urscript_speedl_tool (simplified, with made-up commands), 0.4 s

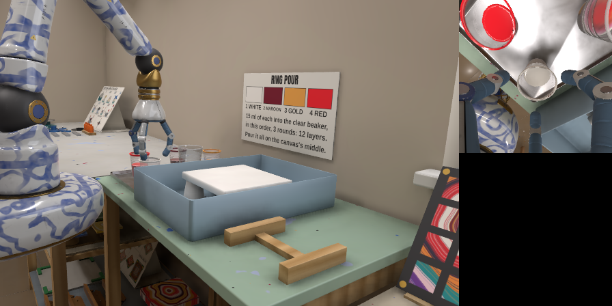R -222 190 992, -1 100 0, 83 1 -55, 78, tips 0 -47 146, 41 23 147, -41 23 146. Base. Camera 290, 1 18 98, 100 -4 0

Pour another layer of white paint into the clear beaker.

speedl(in_tool([0.002, 0.005, 0.075, 0.00, 0.00, 0.00]), a=5)
rq_move(117)
set_thumb([0.000, 0.004, 0.000])
set_index([-0.004, 0.000, 0.000])
set_middle([0.003, -0.003, 0.000])
set_base([0.000, 0.000, 0.000])
